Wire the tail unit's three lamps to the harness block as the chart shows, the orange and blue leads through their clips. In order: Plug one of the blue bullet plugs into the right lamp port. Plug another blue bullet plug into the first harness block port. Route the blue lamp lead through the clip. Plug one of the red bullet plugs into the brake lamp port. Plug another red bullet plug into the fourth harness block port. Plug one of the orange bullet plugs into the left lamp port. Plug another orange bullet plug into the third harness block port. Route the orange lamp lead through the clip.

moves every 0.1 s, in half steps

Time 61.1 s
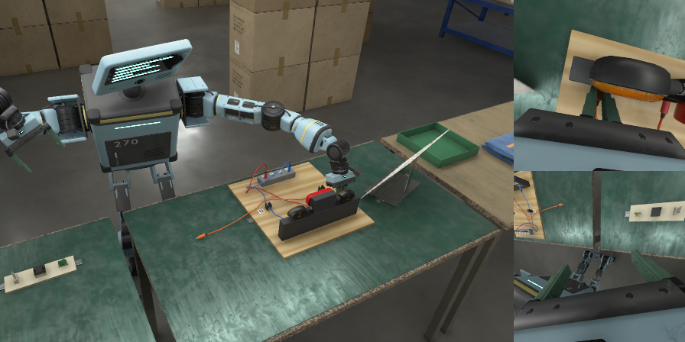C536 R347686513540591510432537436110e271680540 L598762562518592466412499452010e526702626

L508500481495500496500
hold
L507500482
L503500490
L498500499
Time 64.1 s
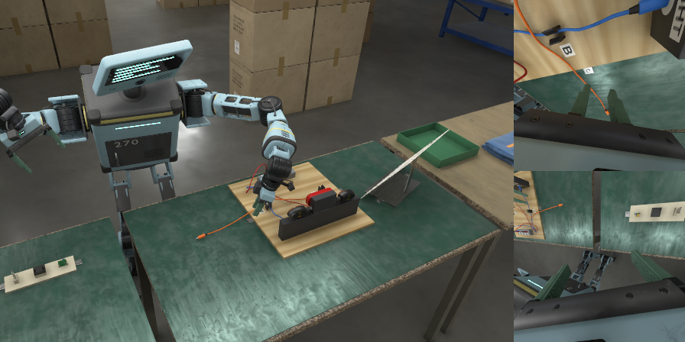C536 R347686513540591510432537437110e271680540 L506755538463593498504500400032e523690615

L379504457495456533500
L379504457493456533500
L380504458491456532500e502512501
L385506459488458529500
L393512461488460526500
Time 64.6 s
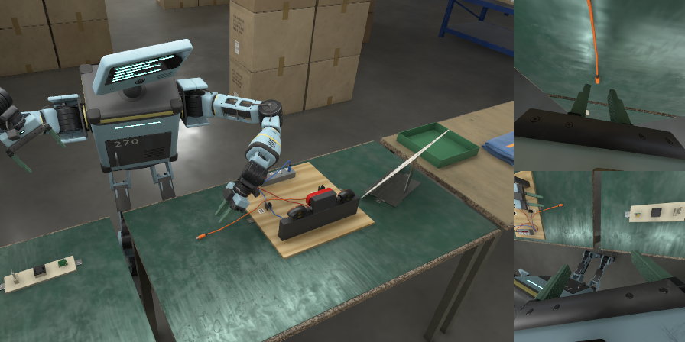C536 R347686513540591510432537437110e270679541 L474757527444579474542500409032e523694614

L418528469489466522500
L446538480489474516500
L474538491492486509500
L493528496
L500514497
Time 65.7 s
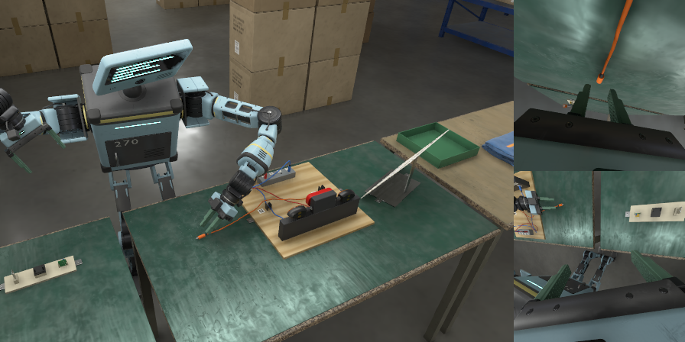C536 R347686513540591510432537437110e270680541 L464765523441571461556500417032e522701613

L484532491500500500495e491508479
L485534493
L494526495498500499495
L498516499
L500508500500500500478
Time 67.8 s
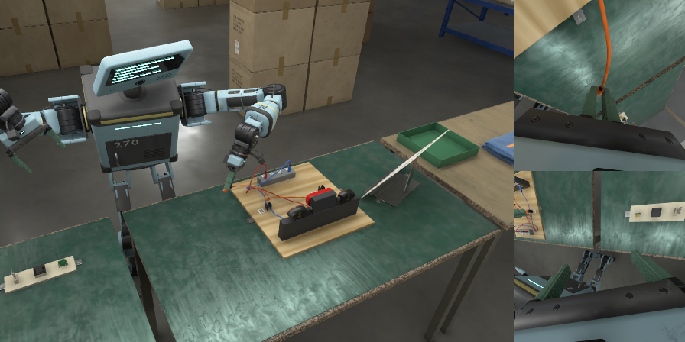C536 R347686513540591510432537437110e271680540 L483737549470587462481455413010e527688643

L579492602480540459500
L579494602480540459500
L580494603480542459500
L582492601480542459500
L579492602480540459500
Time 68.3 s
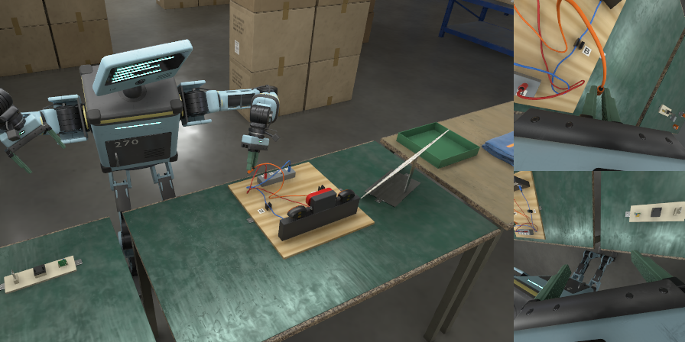C536 R347686513540591510432537437110e270680540 L507735579489586450431457442010e521705678

L579492602480540459500e428556609
L579492599481540457500
L577496598481540460500
L568512587482536463500e420556566
L555532571483532467500
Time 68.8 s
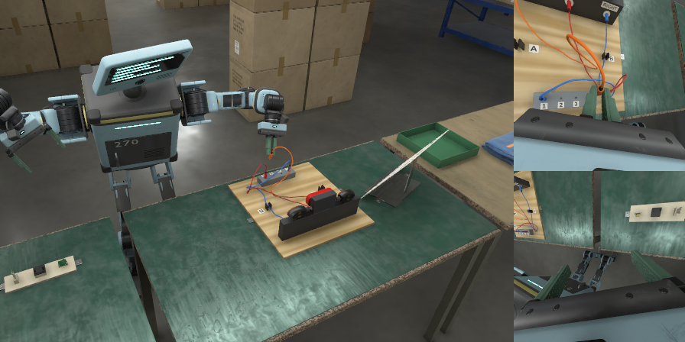C536 R347686513540591510432537437110e270680540 L526735604499578437404481478010e500720703

L536552544485528471500e441528539
L519564521488524474500e453512531
L506566508490520478500
L500560503492516482500e471510515
L500546500493510489500e482500511
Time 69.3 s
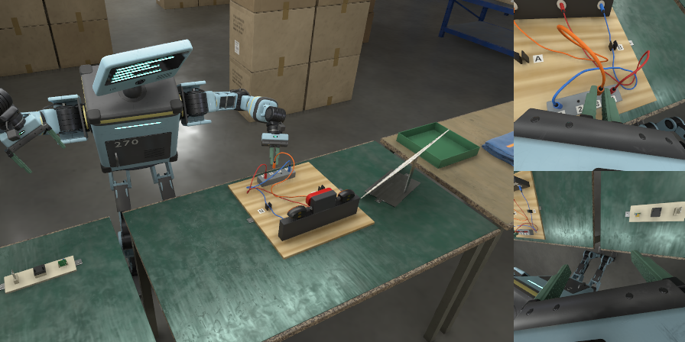C536 R347686513540591510432537437110e270680540 L530752608501571430400499498010e488726710

L500530500e495490506
L500516500e499490504
hold
hold
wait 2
L500510500
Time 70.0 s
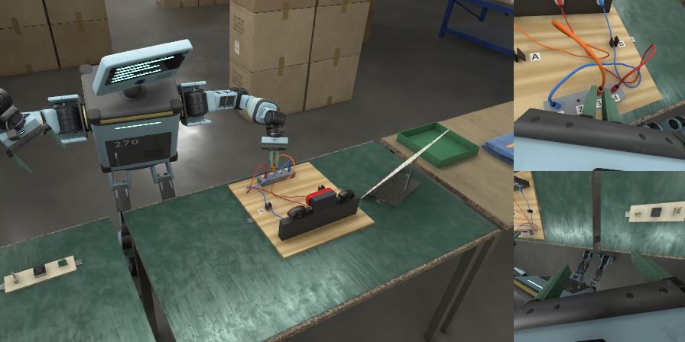C536 R347686513540591510432537437110e270680540 L530754608501570429400500499010e487724711

L500518500498500499500
L502520501
L502520501
L500520500
L500520500e500494503
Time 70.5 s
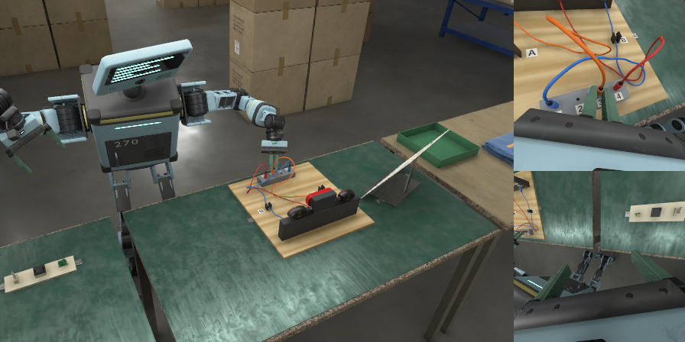C536 R347686513540591510432537437110e270680540 L530759608501570428400501499010e486725712

L500524500e503488503
L500526500e505484504
L500522500e506486502
hold
hold
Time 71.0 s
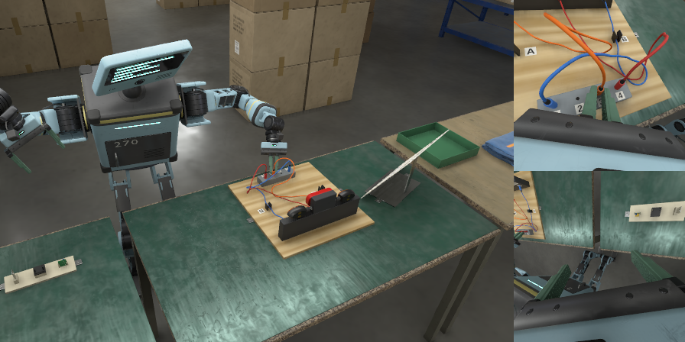C536 R347686513540591510432537437110e271680540 L530761608502569427400501499010e486723713

hold
L500508500
L500500500
L500498500
hold
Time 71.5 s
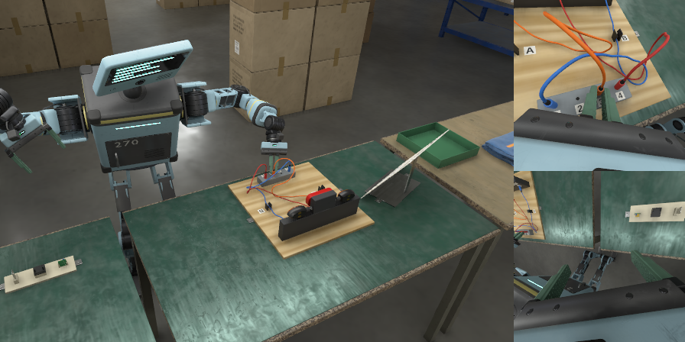C536 R347686513540591510432537437110e271680540 L530761608501570429400501499010e487722712

hold
L500496500500500500513
hold
L499498502
hold
L500492503
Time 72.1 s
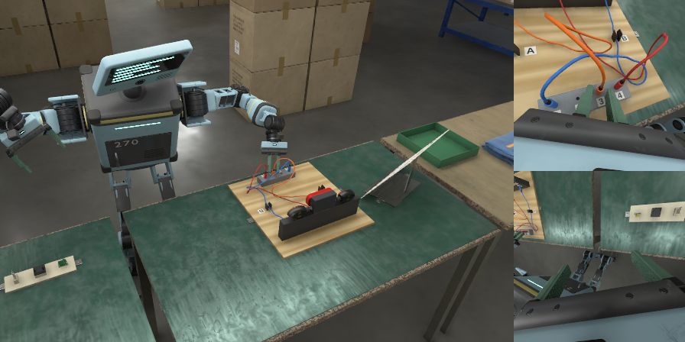C536 R347686513540591510432537437110e271680540 L530760609501570429400501499023e487722712

L502478504
L501454508503492503500e497492503
L500424516508478509500e498474509
L507406514514462515500e516456500
L516400503520450520500e541446485
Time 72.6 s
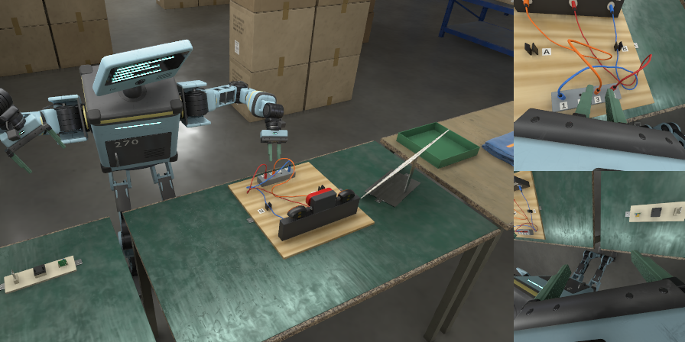C536 R347686513540591510432537437110e271680540 L531745612508574433402495483023e487716714

Re497498503 L533414480523442522500e574438460
L556448447522440524500e605440427
L572476422522440524500e618448390
L578492414522440524500e609458375
L576504415523440522500e593468364
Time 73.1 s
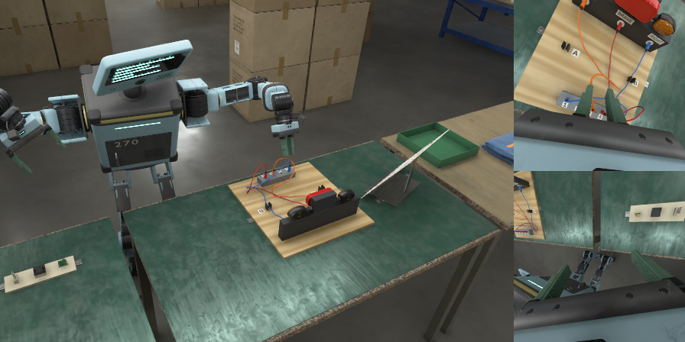C536 R347686513540591510432537437110e270679541 L546732597519589459428484433023e513702692

L573512418523440522500
L563532430521442521500
L546560450520444520500
L528582474520448520500
L512592492518450518500
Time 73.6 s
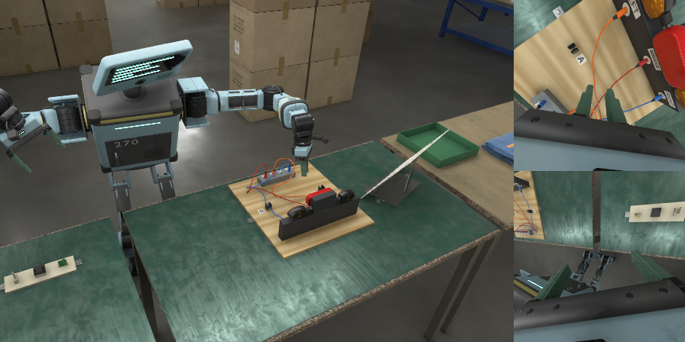C536 R347686513540591510432537437110e270679541 L560743581514598487475491404023e527699660

L503590500518456516500
L499578502514466512500
L499560502508478507500
L500540503
L500522503
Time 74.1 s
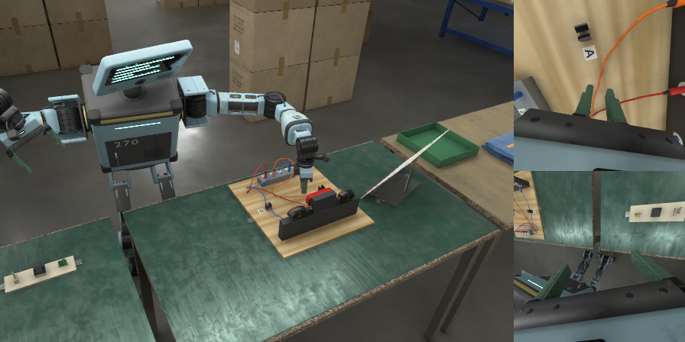C536 R347686513540591510432537437110e270679541 L560762581506600500502500400023e528702652

hold
L500502500
hold
hold
hold
L500516500500500503497
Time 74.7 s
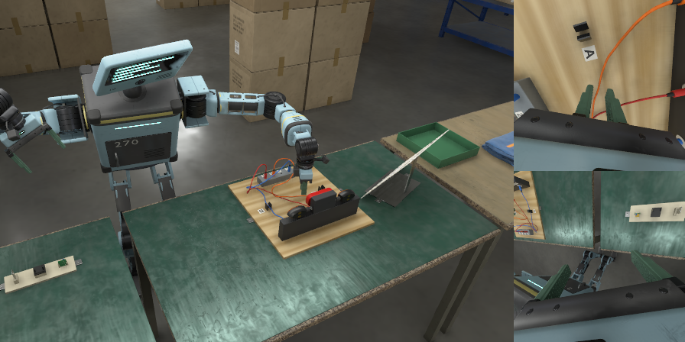C536 R347686513540591510432537437110e270679541 L560763581506600500502500400023e528702652

L500530500500498506500
L500534500
L499528502500500503495
L500516500499500502500
L500506500499500502485
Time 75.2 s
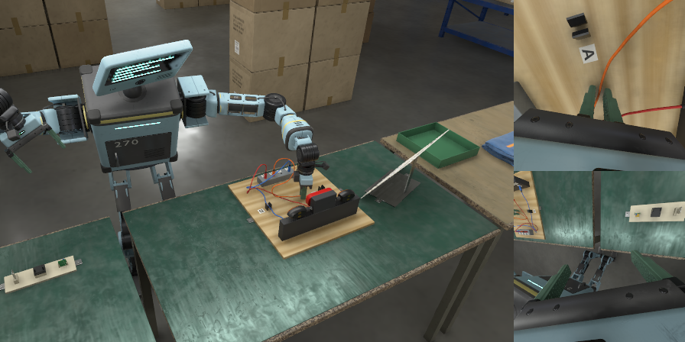C536 R347686513540591510432537437110e270679541 L560770581502600500503500400008e528704651

hold
hold
hold
L500498500
L500486500
L503470503500504500500
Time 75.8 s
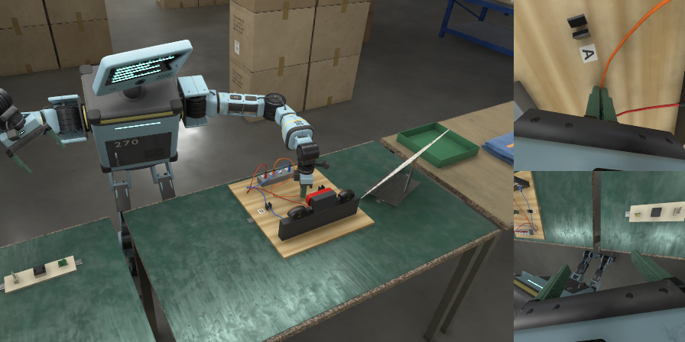C536 R347686513540591510432537437110e270679541 L560768581502600500503500400003e528704651

L511462515500528500500
L521462528500554500500
L531476540500568503500
L538494548500572503500
L539502549502572501500
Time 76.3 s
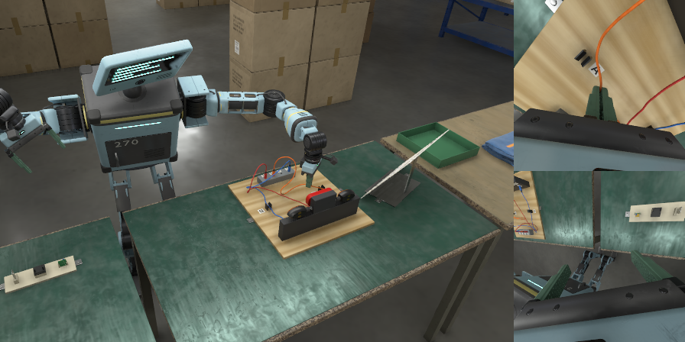C536 R347686513540591510432537437110e270679541 L567762591501600499451500413003e527702657

L539502549502572501500
L536502547502568501500
L533502541500560500500
L523502528500544500500
L514502517500526500500
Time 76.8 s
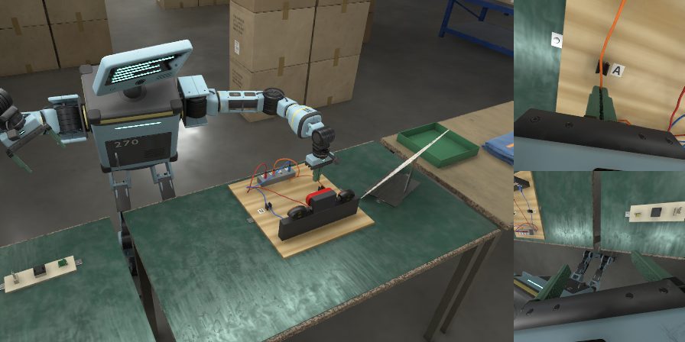C536 R347686513540591510432537437110e270679541 L575763600500600500415500448003e527702660

L506500508501512498500
hold
hold
hold
hold
L498510499506500505500
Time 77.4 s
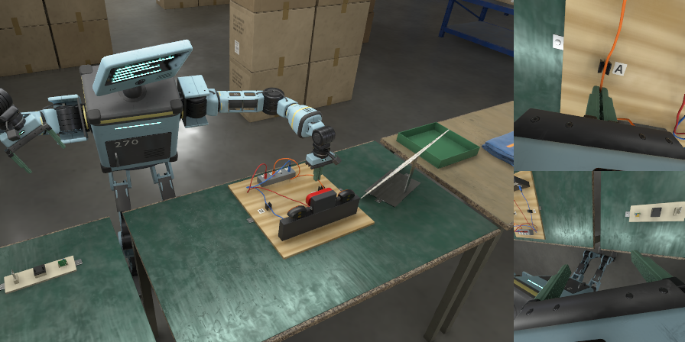C536 R347686513540591510432537437110e270679541 L576763602501600500412501452003e526702661

L494522498512500508500
L495528496515500507500
L501528496513500506500
L504526495510494506500
L504522498509488505500
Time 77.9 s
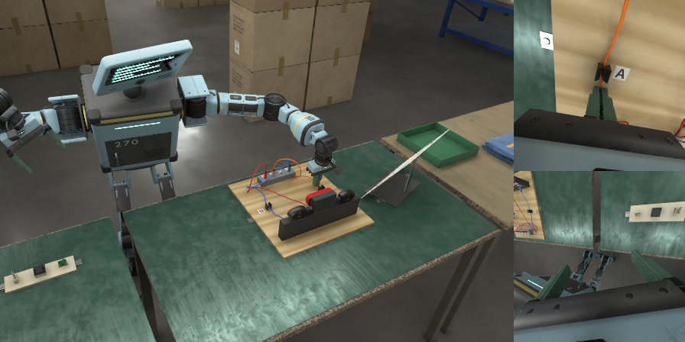C536 R347686513540591510432537437110e270679541 L576769601493599511413500451003e528705651

L504514501506482502500
L504506501502480501500
L503502500
L503502500500496500500
hold
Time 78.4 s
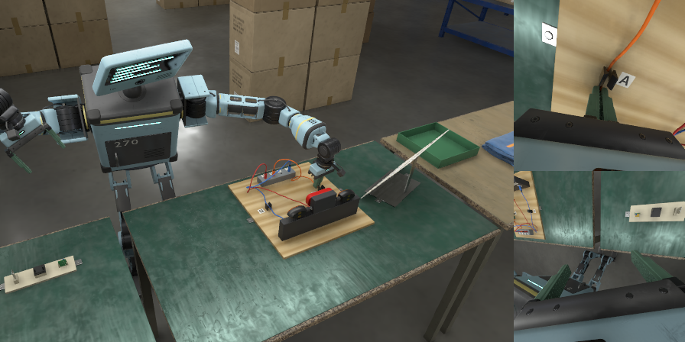C536 R347686513540591510432537437110e270679541 L576771601490599513419500441003e528706648

hold
L502502501498500499540
L502502501498500499540
L502502501500500500540
L502502501501500498539
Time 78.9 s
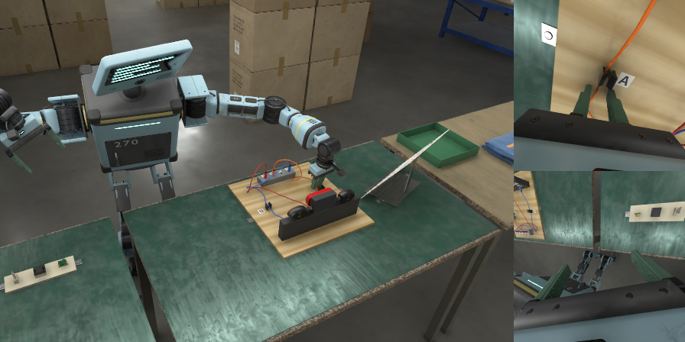C536 R347686513540591510432537437110e270679541 L576771601490599512420500441028e528706648

hold
L502502501500500500500
hold
hold
hold
hold
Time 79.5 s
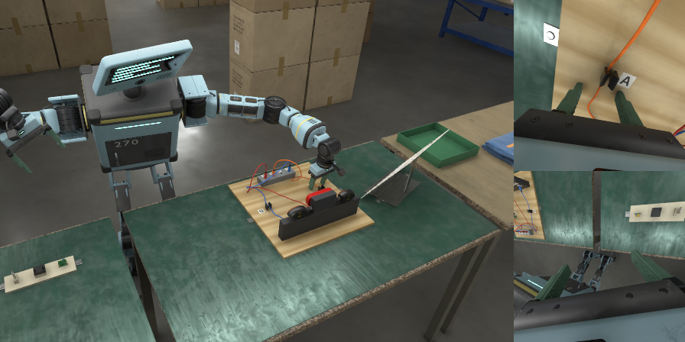C536 R347686513540591510432537437110e270679541 L577771601491599512420500440059e528706648

L498486499
L498466499
L500434500
L500408500
L501390498
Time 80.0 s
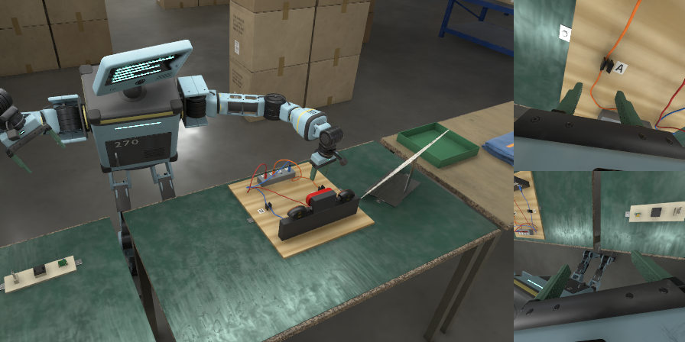C536 R347686513540591510432537437110e270679541 L577758601491599512420500441060e528703650

L503384500
L507386504
Re499500502 L512394508e501466472
Re500500500 L515414507e499460470
L515434507e495456475
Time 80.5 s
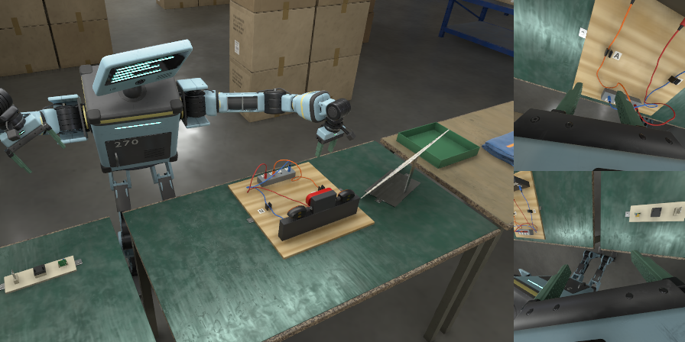C536 R347686513540591510432537437110e270679541 L579727602491599512420500441060e528695645

L512454505e496462483
L509470502e497472485
L506486502e498484493
hold
hold
